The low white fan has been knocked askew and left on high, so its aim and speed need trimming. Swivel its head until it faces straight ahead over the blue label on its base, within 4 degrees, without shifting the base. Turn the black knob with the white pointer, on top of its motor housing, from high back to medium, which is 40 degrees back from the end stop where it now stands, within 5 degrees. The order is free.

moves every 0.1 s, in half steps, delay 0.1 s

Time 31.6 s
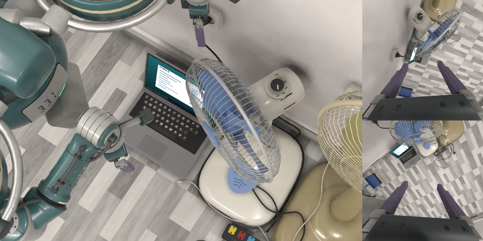C572 R453810334505599510533508406080e414767289 L496830415505600494488495401080e457766460

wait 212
R500502500 L500502500
R500512500e500512500 L500512500e500512500
R500528500e500528500 L500528500e500528500
R500542500e500542500 L500542500e500540500
R500552500e500548500 L500552500e500544500
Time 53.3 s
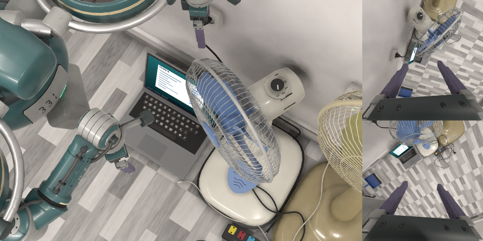C572 R453813334505599510533508406080e414770289 L497833415505600494488495401080e457769460

R500554500e499550498 L500554500e500548500
R500548500e500548500 L500548500e500546500
R500544500e500544500 L500544500e500544500
R500542500e500542500 L500542500e500544500
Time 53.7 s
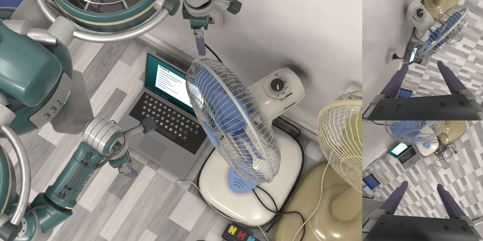C572 R453823334505599510533508406080e414780289 L497843415505600494488495401080e457779460

R500534500e500538500 L500534500e500542500
R500520500e501526502 L500520500e500530500
hold
R500500500 L500500500
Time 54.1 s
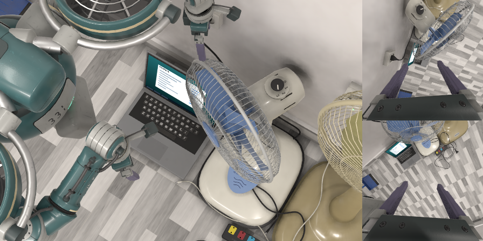C572 R453831334505599510533508406080e414788289 L496851415505600494488495401080e457787460

hold
hold
hold
hold
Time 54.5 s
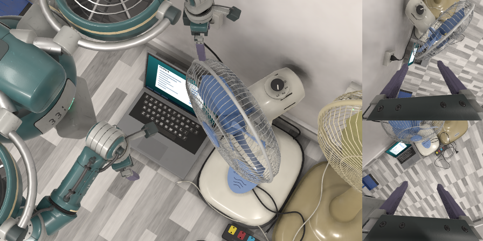C572 R453831334505599510533508406080e414788289 L496851415505600494488495401080e457787460

hold
hold
hold
hold
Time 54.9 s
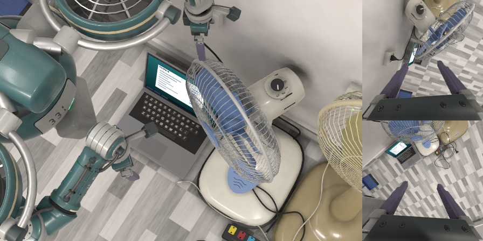C572 R453831334505599510533508406080e414788289 L496851415505600494488495401080e457787460

hold
hold
hold
hold
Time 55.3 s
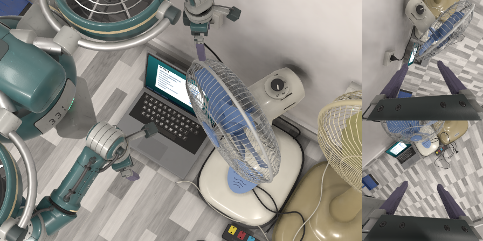C572 R453831334505599510533508406080e414788289 L496851415505600494488495401080e457787460

hold
hold
hold
hold
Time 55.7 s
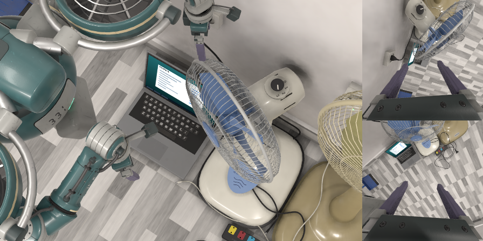C572 R453831334505599510533508406080e414788289 L496851415505600494488495401080e457787460

hold
hold
hold
hold
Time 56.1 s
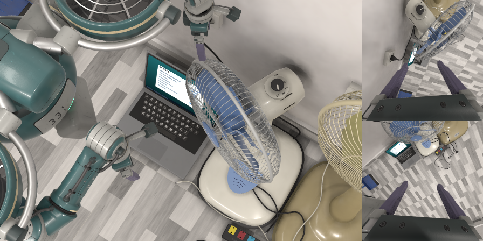C572 R453831334505599510533508406080e414788289 L496851415505600494488495401080e457787460

hold
hold
hold
hold
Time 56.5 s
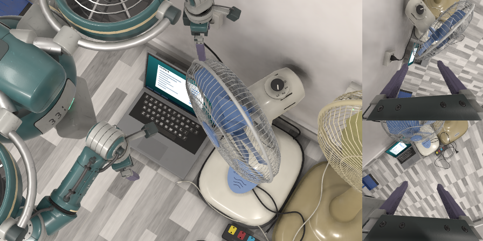C572 R453831334505599510533508406080e414788289 L496851415505600494488495401080e457787460

hold
hold
hold
hold
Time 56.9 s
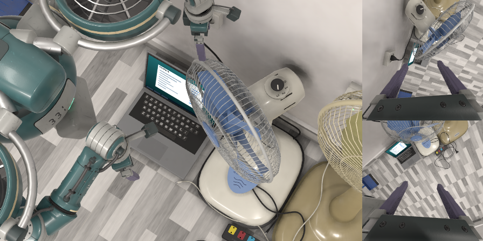C572 R453831334505599510533508406080e414788289 L496851415505600494488495401080e457787460

hold
hold
hold
hold
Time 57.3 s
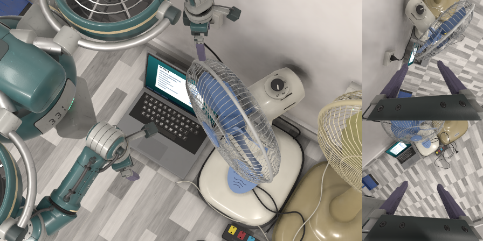C572 R453831334505599510533508406080e414788289 L496851415505600494488495401080e457787460

hold
hold
hold
hold
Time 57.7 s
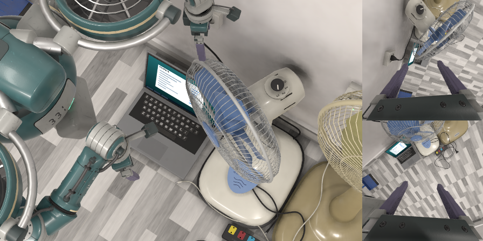C572 R453831334505599510533508406080e414788289 L496851415505600494488495401080e457787460

hold
hold
hold
hold
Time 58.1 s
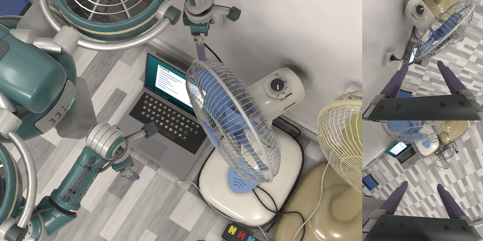C572 R453831334505599510533508406080e414788289 L496851415505600494488495401080e457787460

hold
hold
hold
hold
